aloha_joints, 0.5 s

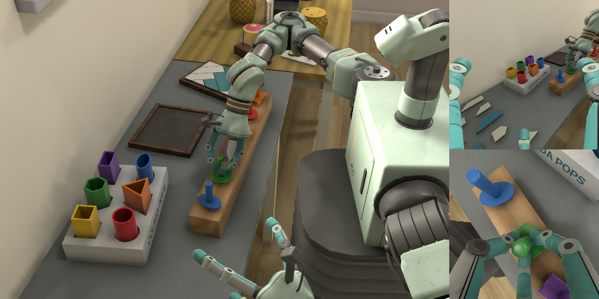R joints 88 66 -89 137 -118 73 -47, 394 -188 104, 24 42 -88, 21 -90 -37, 17, tips 0 -15 148, 14 8 148, -15 9 147. L joints -32 64 57 143 -75 48 -102, 343 261 301, 63 -77 -14, -69 -63 35, 142, tips 0 82 147, 71 -41 147, -71 -41 147. Torso joints 401. Base. Camera 332 760 943, 4 -77 -64, -100 -4 -2
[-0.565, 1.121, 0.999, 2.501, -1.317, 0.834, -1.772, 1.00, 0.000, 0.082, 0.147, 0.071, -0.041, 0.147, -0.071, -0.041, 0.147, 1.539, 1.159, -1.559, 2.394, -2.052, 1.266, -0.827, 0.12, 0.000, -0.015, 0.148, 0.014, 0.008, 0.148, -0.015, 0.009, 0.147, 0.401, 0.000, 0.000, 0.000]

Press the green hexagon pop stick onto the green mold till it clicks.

[-0.565, 1.121, 0.999, 2.501, -1.317, 0.834, -1.773, 1.00, 0.000, 0.082, 0.147, 0.071, -0.041, 0.147, -0.071, -0.041, 0.147, 1.589, 1.157, -1.529, 2.394, -1.997, 1.312, -0.845, 0.00, 0.000, -0.003, 0.142, 0.001, 0.000, 0.140, -0.004, 0.002, 0.141, 0.401, 0.000, 0.000, 0.000]
